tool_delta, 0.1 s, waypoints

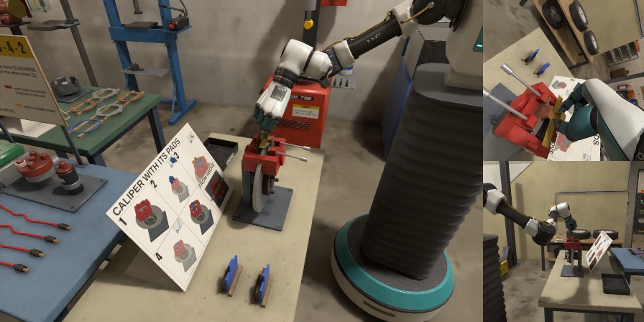R 56 432 703, -32 94 11, -32 0 -95, 3, tips 15 33 124, 16 57 126, 7 44 64, -10 41 57, -21 40 52. Base. Camera 1490, -2 60 80, 100 4 0

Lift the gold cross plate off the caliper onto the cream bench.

R486500462500500500498t501509497i501491496m500501499r500502499l500500500 B500500501
